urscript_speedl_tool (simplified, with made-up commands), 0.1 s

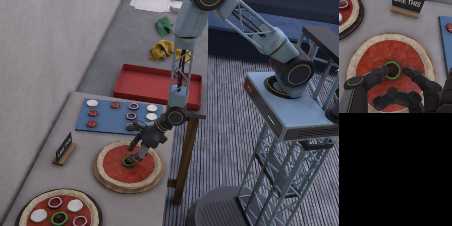R -25 1092 1085, -56 83 -3, -5 0 100, 34, tips 0 -29 176, 30 128 154, 0 29 178, -30 -25 119. Camera 1162, 7 62 78, 99 -12 0

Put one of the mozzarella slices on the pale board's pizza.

speedl(in_tool([-0.018, 0.191, -0.082, -0.30, -0.03, 0.42]), a=5)
rq_move(198)
set_thumb([0.000, 0.000, 0.000])
set_index([0.000, 0.000, 0.000])
set_middle([0.000, 0.000, 0.000])
set_ring([0.000, 0.000, 0.000])
